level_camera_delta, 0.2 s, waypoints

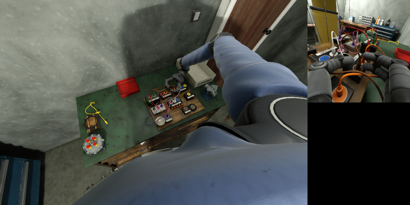R 136 834 647, -60 24 -77, -80 -12 59, 20, tips 0 -23 158, 15 20 160, -15 20 160. Base. Head -24 58. Camera 1743, 0 85 52, 100 0 0

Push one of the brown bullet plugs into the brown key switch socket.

R500501500500500500498t500502500i500500500m500501500 B500500500
